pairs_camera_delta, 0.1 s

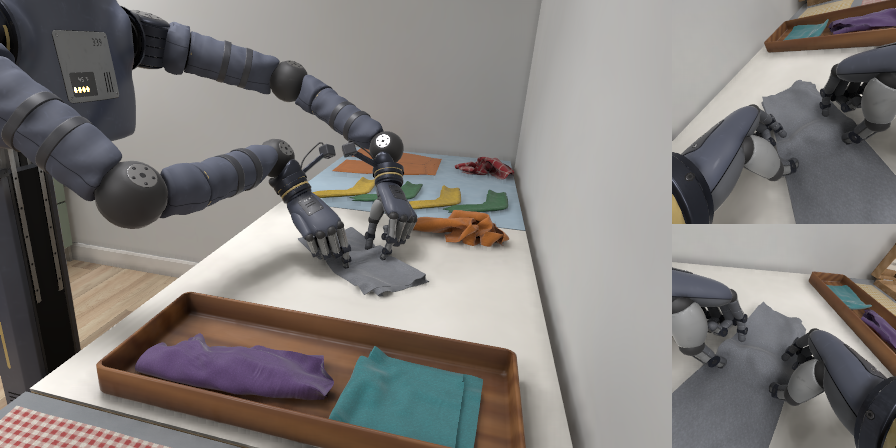R 2 63 955, 25 84 48, 53 30 -80, 25, tips 16 19 124, 15 75 125, 6 43 74, -9 41 66, -21 39 59. L 83 50 999, -32 93 17, -47 -31 83, 24, tips 16 -20 125, 15 -74 126, 6 -44 74, -9 -40 66, -21 -39 60. Base. Camera 401, 4 -94 -34

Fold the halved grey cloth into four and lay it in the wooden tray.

R: position x=+0 y=+5 z=+1 rotation rx=-0.2 ry=-0.2 rz=+0.4 grip=-23 thumb thumb_x=+0 thumb_y=+18 thumb_z=-4 index index_x=+2 index_y=-17 index_z=-4 middle middle_x=+0 middle_y=+0 middle_z=-3 ring ring_x=-1 ring_y=+0 ring_z=-3 little little_x=+0 little_y=+0 little_z=-2 | L: position x=+0 y=+3 z=+1 rotation rx=+0.0 ry=+0.0 rz=+0.0 grip=-24 thumb thumb_x=+0 thumb_y=-19 thumb_z=-4 index index_x=+2 index_y=+17 index_z=-4 middle middle_x=+0 middle_y=+0 middle_z=-3 ring ring_x=+0 ring_y=+0 ring_z=-3 little little_x=+0 little_y=+0 little_z=-2 | base forward=+0 left=+0 turn_left=+0.0
